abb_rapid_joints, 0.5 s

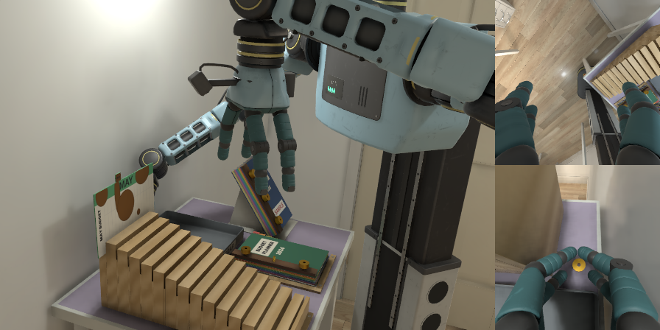R joints 14 50 -38 68 112 -38 7, 499 -313 64, 46 55 -69, 77 -64 0, 0, tips 18 -8 131, 19 8 131, -19 22 131, -19 -22 131. L joints 98 58 -80 115 -79 104 -31, 415 217 444, 0 0 -100, 0 -100 0, 112, tips 19 66 131, 19 -66 131, -19 -66 131, -19 66 131. Torso joints 851. Base. Camera 681 778 663, -39 -86 -33, -92 40 6
T_ROB_R: MoveAbsJ [13.8,49.8,-38.3,67.8,111.8,-38.1,7.3], vmax, fine, tool0;
T_ROB_R: g_MoveTo 0.0;
T_ROB_R: Set_thumb [18.3,-8.3,131.4];
T_ROB_R: Set_index [18.6,8.0,131.0];
T_ROB_R: Set_middle [-18.6,22.5,130.9];
T_ROB_R: Set_ring [-18.6,-22.4,130.7];
T_ROB_L: MoveAbsJ [98.1,58.2,-79.8,115.1,-78.6,103.6,-31.4], vmax, fine, tool0;
T_ROB_L: g_MoveTo 111.7;
T_ROB_L: Set_thumb [18.6,66.1,131.0];
T_ROB_L: Set_index [18.6,-66.1,131.0];
T_ROB_L: Set_middle [-18.6,-66.1,131.0];
T_ROB_L: Set_ring [-18.6,66.1,131.0];
Set_torso [850.9];
Set_base [0.0,0.0,0.0];

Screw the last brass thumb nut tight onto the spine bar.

T_ROB_R: MoveAbsJ [16.1,46.9,-39.2,64.4,110.6,-38.4,6.8], vmax, fine, tool0;
T_ROB_R: g_MoveTo 0.4;
T_ROB_R: Set_thumb [18.3,-8.2,131.5];
T_ROB_R: Set_index [18.6,7.9,131.0];
T_ROB_R: Set_middle [-18.6,22.1,130.8];
T_ROB_R: Set_ring [-18.6,-21.8,130.2];
Set_base [0.2,-0.1,0.0];
